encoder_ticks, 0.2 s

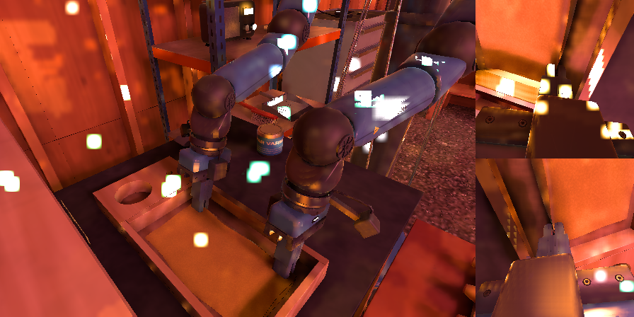R joints -12 38 48 -3 -71 -77, 689 -99 29, 25 0 -97, 97 0 25, 2. L joints -11 37 49 -3 -72 -79, 688 114 29, 25 0 -97, -97 0 -25, 2. Torso joints 668. Base. Camera 923 248 416, -59 -59 -56, -70 72 -2
1912,2476,2593,2011,1238,1166,2,1928,2467,2609,2014,1229,1148,2,668,0,0,2048

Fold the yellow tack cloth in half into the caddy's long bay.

1912,2480,2587,2011,1238,1166,3,1928,2468,2609,2014,1229,1148,4,668,0,0,2048
